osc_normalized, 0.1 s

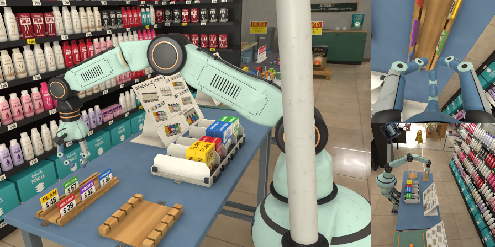R 613 180 108, 0 -1 -100, 99 -11 0, 25, tips 0 -21 147, 18 10 147, -18 10 147. Base. Camera -170 755 565, 50 -79 -35, -85 -53 -3

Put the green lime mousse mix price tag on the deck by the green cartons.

[0.014, 0.057, -0.031, -0.012, -0.007, 0.081, 0.65, 0.000, 0.000, 0.000, 0.000, 0.000, 0.000, 0.000, 0.000, 0.000, 0.000, 0.000, 0.000]
